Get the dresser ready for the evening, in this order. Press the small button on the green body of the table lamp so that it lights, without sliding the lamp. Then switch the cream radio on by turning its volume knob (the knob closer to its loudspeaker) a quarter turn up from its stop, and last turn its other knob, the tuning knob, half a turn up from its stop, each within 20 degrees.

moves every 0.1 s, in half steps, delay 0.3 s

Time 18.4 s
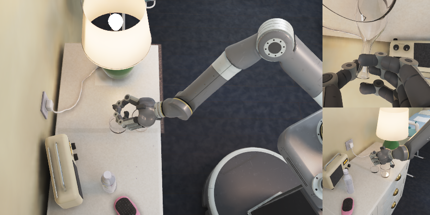C565 R486815384414550503501507400013t500457676i530480643m500494665r470480643e604702401

Rm500491494
R502500501
hold
hold
Rt500487501m500503505
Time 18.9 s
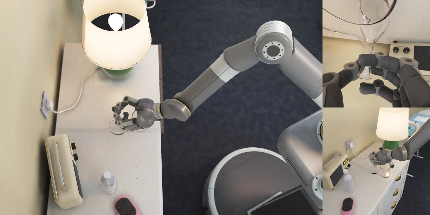C565 R486816383415552503501508400012t500462675i530480643m500497664r470480643e602702399

Rt500473500m500505505
Rt500469500m500507506
R502502501t500476498m500504503
Rt500495500m500500502
Rt500505500
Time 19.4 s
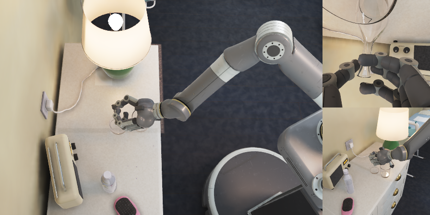C565 R486816383414552503501508400034t500443676i530480643m500500669r470480643e602701399

Rt500509500m500498500
Rt500506500
hold
hold
R505498497t500501500
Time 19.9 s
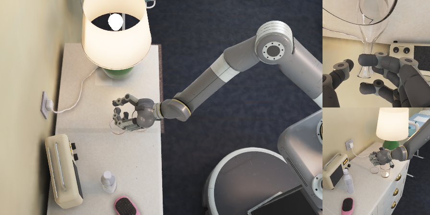C565 R486816383415552503501508400038t500440676i530480643m500501670r470480643e602702399

R512494496
R519488494
R525480494e518478510
R535470491e523468508
R539464486e524458498
R532460467497500501500e520456485
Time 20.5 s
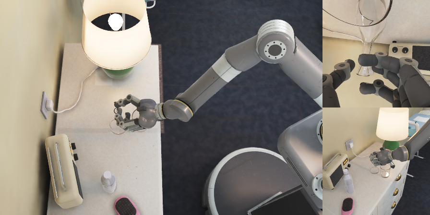C565 R488815382415552503501508400036t500441676i530480643m500500670r470480643e603700399

R520462448492498499500
R496476437481498500500
R474490434470498501500
R462504445466498501500
R460510455463498502500
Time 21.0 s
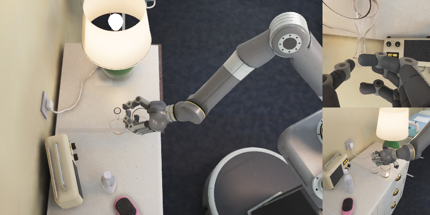C565 R496804373414552500502504400036t500441676i530480643m500500670r470480643e609690397

R460512461461498502500e495578559
R458514469463498502500e498590563
R454518474463496502500
R451520475463496502500
R452524480467498504500
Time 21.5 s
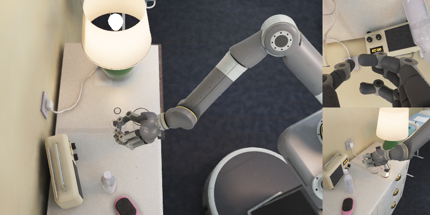C565 R487806360414549485503474403036t500441676i530480643m500500670r470480643e606702406

R455526483473498504500
R464522488480498502500
R477514494489500501500
R491508497496500501500
hold
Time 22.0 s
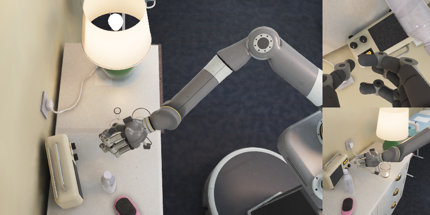C565 R474812353414540469505446416036t500441676i530480643m500500670r470480643e605730416

hold
hold
R500500500
hold
hold
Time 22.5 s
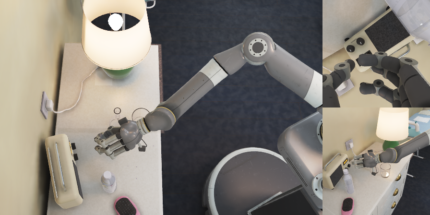C565 R471814352414538467505442419036t500441676i530480643m500500670r470480643e604736417

R500502500
hold
R500500500
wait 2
R494508498
R489518496497500501500
R477532492494502500500
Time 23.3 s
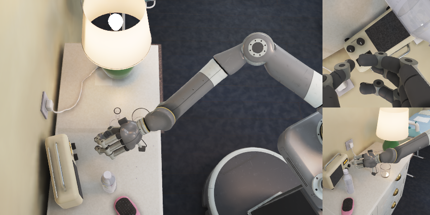C565 R471814352414538467505442419036t500441676i530480643m500500670r470480643e604737417

R469542492492502499500
R463546485491502501500
R460550487489504503500
R461546489491504501500
R466538489494502500500
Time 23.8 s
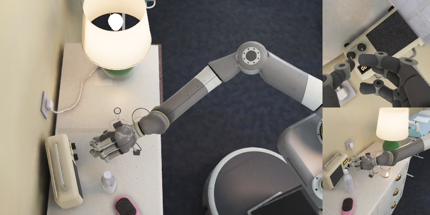C565 R463823350413536466504437422036t500441676i530480643m500500670r470480643e601751413

R470528490
R473524491
R475514492499502502500
R481508494
R485504495
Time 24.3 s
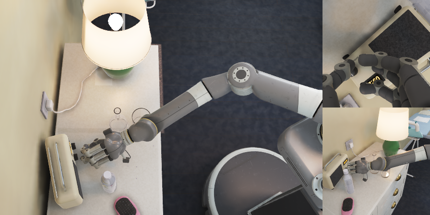C565 R455832347413534465503433425036t500441676i530480643m500500670r470480643e599767405

R488500498
R490500499
R492502499
hold
R497500501m500500501
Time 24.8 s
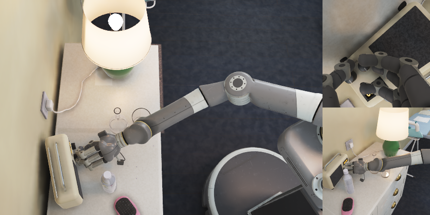C565 R449834346412534466503433426036t500441676i530480643m500500670r470480643e597774398

hold
Rm500501502
Rm500501503
Rm500502502
hold
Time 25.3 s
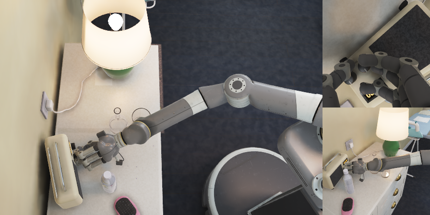C565 R449835346412534466503433426035t500441676i530480643m500499670r470480643e597775397

Rm500502500
Rm500502498
Rt500504500m500499497
Rt500523501m500488493
Rm500486492
Rt500522500m500487491
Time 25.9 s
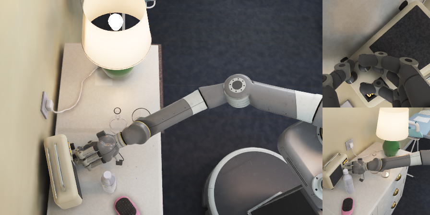C565 R449835346412534466503433426036t500441676i530480643m500501670r470480643e597775397

Rt500524498m500487491
Rt500527496
Rm500485490
Rt500523496m500483489
Rm500481488
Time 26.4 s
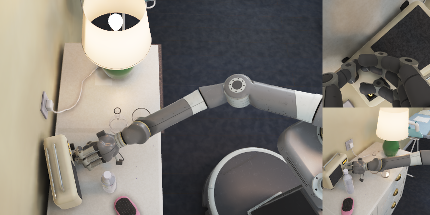C565 R449835346412534466503433426019t500455678i530480643m500497668r470480643e597775397

Rt500521495m500481487
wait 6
Re496490499
hold
R498498499e495490496
Re493486496
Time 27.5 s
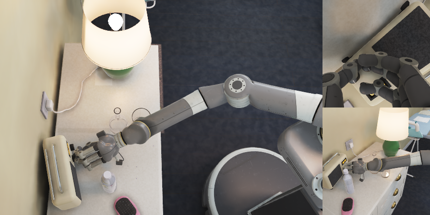C565 R449835346412534466503433426019t500457678i530480643m500499669r470480643e597775397

Re492484497
Re492482497
Re491478495
Re488474492
Re486472491
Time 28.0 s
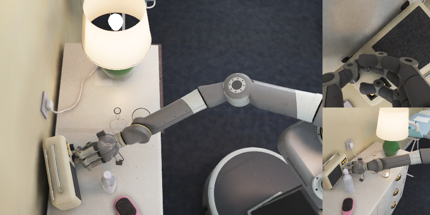C565 R449835346412533466503433426019t500457678i530480643m500499669r470480643e596771396

Re485468489
Re485468487
Re485466482
Re484466480
Re484468478
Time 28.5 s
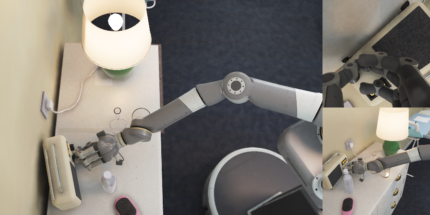C565 R449835346412533466503433426019t500457678i530480643m500499669r470480643e592763394

R499500502498500499500e487470477
R498502506488504498500e494494487
R495504509477508499500
R496504511467512497500
R496500511459514497500
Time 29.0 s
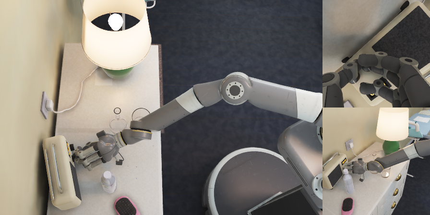C565 R449835346412533465503431427019t500458678i530480643m500500669r470480643e589757389

R497496509453516495500
R496498511450518492500
R496498511449520489500
R496498511445522488500
R496498513444522485500
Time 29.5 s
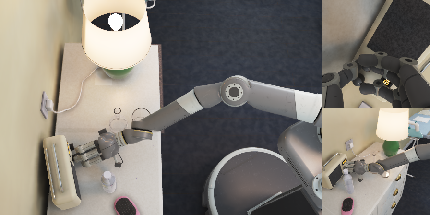C565 R448835348409524465495412453019t500458678i530480643m500500669r470480643e591764391

R496500513445522482500
R496502511448522480500e512520508
R497502509448520480500
R496504511450518479500
R496504511455516478500
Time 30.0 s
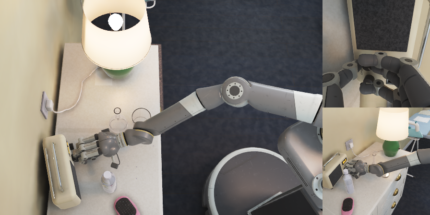C565 R447834351406519472478403505019t500458678i530480643m500500669r470480643e594770393

R497504509459514478500
R497504508463512479500
R496504507468510481500
R498504506476506484500
R497502503488504492500
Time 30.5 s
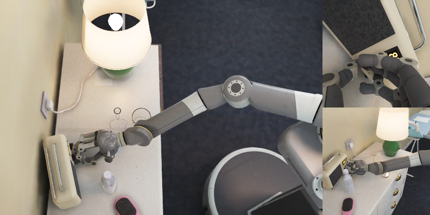C565 R446835353407527477465424555019t500458678i530480643m500500669r470480643e596773395

R497502501497502497500
hold
hold
Rt500477499m500497500
Rt500470499m500495500
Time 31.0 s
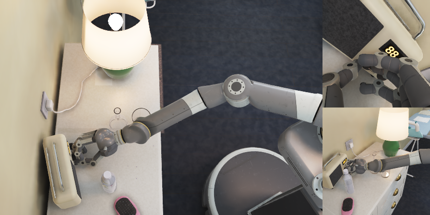C565 R446836354408531476461437567019t500458678i530480643m500500669r470480643e596772395

R500502500t500470499m500495500
Rt500480498m500495500
Rt500500499m500496499
Rt500508500m500497498
Rt500510501m500498497
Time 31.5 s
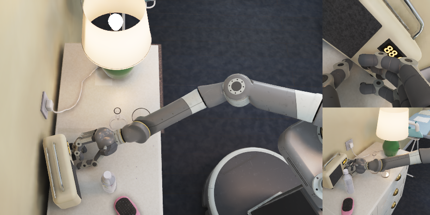C565 R446835355408532477461437567044t500430677i530480643m500497670r470480643e595771395

Rm500501498
Rm500502498
Rt500502500m500501498
hold
Rm500497500
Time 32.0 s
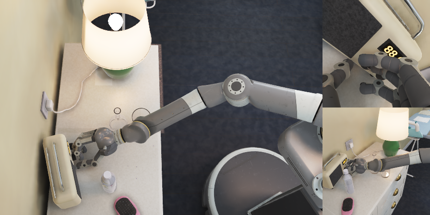C565 R446835355408532477461437567038t500437677i530480643m500498669r470480643e595771395

Rt500501500m500495500
R502498501504498501500m500493500
R505496504509498505500m500493500
R509494503516496510500m500492500
R512492502525492515500m500494498
R512490502532490517500m500497497
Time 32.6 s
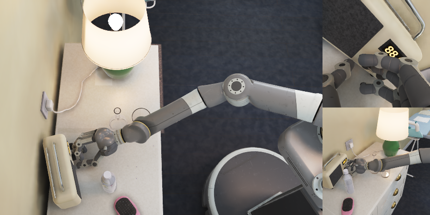C565 R446835355408532477461435565036t500439677i530480643m500498670r470480643e595771395

R512490502536490518500m500504499
R508490503540490518500m500505500
R503492503545490517500t500501499m500505501
R498496506549492518500t500502499
R497498508549494518500
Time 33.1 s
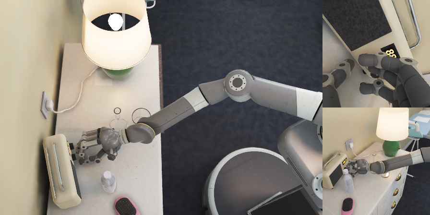C565 R449833355406524477469413537033t500439677i530480643m500495668r470480643e596768399

R497498509549496517500t500501499
R497498509552498515500
R497500509552500515500
R499504508549500517500
R498504506547500516500e494504481
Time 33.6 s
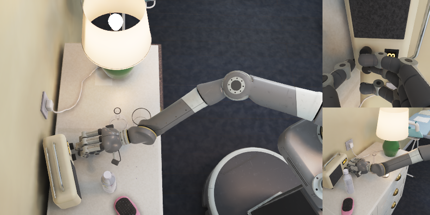C565 R449832357404519481482402495033t500441676i530480643m500498669r470480643e594764396

R499504502546498513500
R496506499543496510500
R493504496539496509500
R491506490534496507500
R489504490528496505500
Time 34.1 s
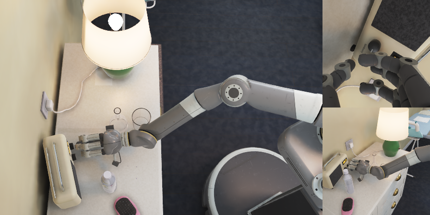C565 R448833359402512487496415447033t500441676i530480643m500498669r470480643e591763390

R487504494518498502500
R487502496508498501500
R490502499
R494502500
R497502501
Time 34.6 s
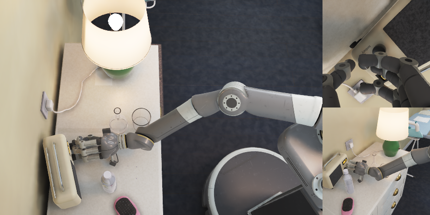C565 R445834357402511486502429430033t500441676i530480643m500498669r470480643e589765383

hold
hold
Rt500512500m500493494
Rt500523500m500487491
Rt500523500m500487491
R500500500t500522500m500487491
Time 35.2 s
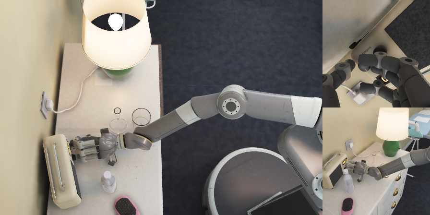C565 R444835357402511486502429430031t500443676i530480643m500497668r470480643e588766381

Rt500524498
Rt500525496
Rm500485489
R501498498m500484488
hold
Rt500522496
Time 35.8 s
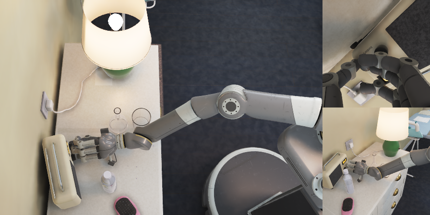C565 R444835357402511486502429430020t500454678i530480643m500497667r470480643e588766382

hold
hold
R499500504488502498500
R497500508474506496500
R497498509466508495500
R497494509460508493500
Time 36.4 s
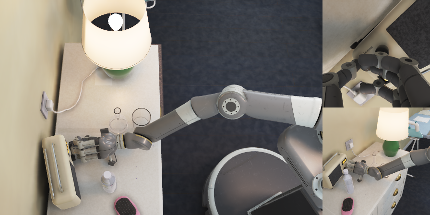C565 R443835357402511486502428431019t500455678i530480643m500497667r470480643e588766381

R497494509454510491500
R497494509453512490500
R496496511449514487500
R496496511446514486500
R496496511444514485500e508502520
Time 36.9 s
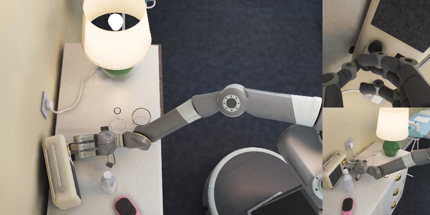C565 R443834359401513489492408462020t500455678i530480643m500498667r470480643e589767384

R498498512446514484500e506500519
R496500511448516480500e506496515
R496500511448516478500e503490511
R497502509450514479500e498484506
R497502509454512480500
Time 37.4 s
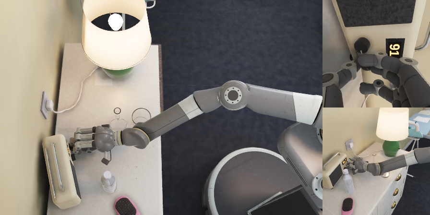C565 R442834362403523493477404514020t500455678i530480643m500498667r470480643e591767388

R497502508458512482500
R497502508462510481500
R497502508468508483500
R498502506473506485500
R499500502486504491500
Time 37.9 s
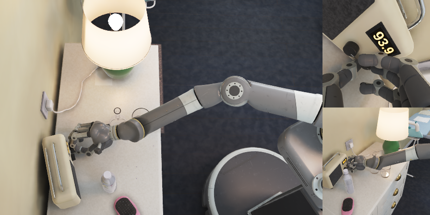C565 R441835365408539490463428560019t500456678i530480643m500498667r470480643e591763390

hold
R500500500
hold
Rt500493500m500499503
Rt500473498m500498502
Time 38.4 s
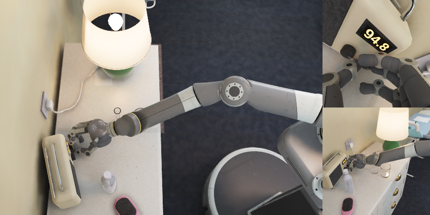C565 R441835366411544488461439568019t500456678i530480643m500499667r470480643e589760389

Rt500470498m500496502
R501502498498500499500t500470497m500497502
Rt500492499m500498501
Rt500505500m500499500
Rt500511501m500502499
Rt500509501m500504499
